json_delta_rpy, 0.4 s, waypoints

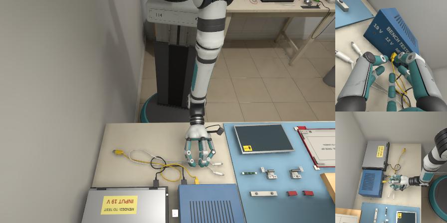R 657 215 875, 91 19 -38, 17 -98 -9, 39, tips 0 -25 146, 24 -8 147, 15 20 147, -17 28 148, -24 -8 147. Base. Camera 878 131 1525, -55 -11 -82, -20 98 0

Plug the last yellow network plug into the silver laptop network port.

{"arm": {"position": {"x": -15.9, "y": -57.8, "z": 47.9}, "rotation": {"roll": -3.7, "pitch": 11.9, "yaw": -16.3}, "grip": 0.24, "thumb": {"thumb_x": 0.0, "thumb_y": -1.6, "thumb_z": 0.0}, "index": {"index_x": 1.7, "index_y": -0.9, "index_z": 0.0}, "middle": {"middle_x": 1.0, "middle_y": 1.8, "middle_z": 0.1}, "ring": {"ring_x": 0.8, "ring_y": -5.4, "ring_z": -1.8}, "little": {"little_x": -1.7, "little_y": -0.9, "little_z": 0.0}}}
